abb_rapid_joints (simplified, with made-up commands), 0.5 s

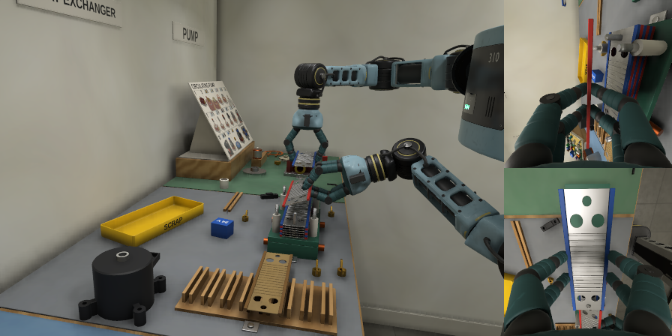R joints 84 61 -87 110 -93 89 50, 451 -251 151, 0 0 -100, -100 1 0, 52, tips 19 -34 131, 19 34 131, -19 34 131, -19 -34 131. L joints -1 2 -60 115 -57 -72 57, 432 -36 130, 93 -1 -36, -36 1 -93, 0, tips 18 7 129, 19 -4 130, -19 -4 131, -19 6 130. Torso joints 790. Base. Camera 420 773 374, 17 -95 -25, -98 -18 3
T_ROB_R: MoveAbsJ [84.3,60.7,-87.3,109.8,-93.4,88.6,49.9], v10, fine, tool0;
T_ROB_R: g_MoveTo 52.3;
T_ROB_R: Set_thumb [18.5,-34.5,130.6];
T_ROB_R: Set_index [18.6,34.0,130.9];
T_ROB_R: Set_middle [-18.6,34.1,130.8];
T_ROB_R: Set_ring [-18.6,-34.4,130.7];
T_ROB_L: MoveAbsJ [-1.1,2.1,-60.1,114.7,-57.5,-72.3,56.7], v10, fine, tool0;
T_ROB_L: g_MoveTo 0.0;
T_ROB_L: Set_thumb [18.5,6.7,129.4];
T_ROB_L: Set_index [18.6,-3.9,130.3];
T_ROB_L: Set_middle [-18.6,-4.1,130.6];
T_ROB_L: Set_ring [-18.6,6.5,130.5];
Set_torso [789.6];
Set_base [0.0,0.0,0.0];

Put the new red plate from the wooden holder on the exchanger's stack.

T_ROB_R: g_MoveTo 37.3;
T_ROB_R: Set_thumb [18.5,-22.0,128.8];
T_ROB_R: Set_index [18.6,14.3,127.0];
T_ROB_R: Set_middle [-18.6,14.2,126.5];
T_ROB_R: Set_ring [-18.6,-13.5,126.4];
T_ROB_L: MoveAbsJ [-0.9,3.0,-60.8,109.5,-59.6,-70.5,63.2], v60, fine, tool0;
T_ROB_L: Set_thumb [18.5,-15.3,116.4];
T_ROB_L: Set_index [18.6,32.0,101.3];
T_ROB_L: Set_middle [-18.6,32.8,100.3];
T_ROB_L: Set_ring [-18.6,-28.8,102.0];
Set_base [0.0,0.1,0.0];
